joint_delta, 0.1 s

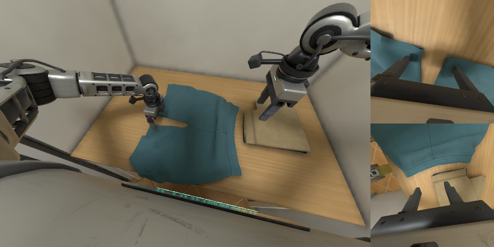R joints 106 46 -107 113 -82 81 -25, 403 -173 241, 0 0 -100, 100 -1 0, 58. L joints 68 45 -98 92 -107 68 -39, 436 222 27, -1 0 -100, 100 -1 -1, 108. Torso joints 483. Base. Head 12 57. Camera 108 14 542, 53 11 -84, 20 -98 0

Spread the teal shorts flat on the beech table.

L496499499497497496500500
